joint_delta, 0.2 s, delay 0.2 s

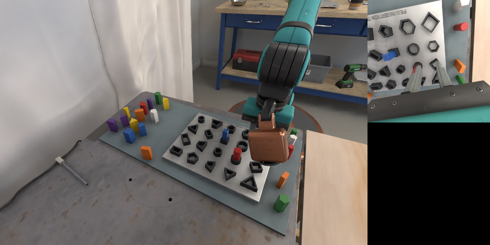R joints -7 -2 114 -1 68 -3, 609 61 845, 0 -1 -100, -18 98 -1, 32. Camera 1021 135 1244, -58 -49 -65, -61 79 -6

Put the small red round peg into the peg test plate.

R404451563505487599498
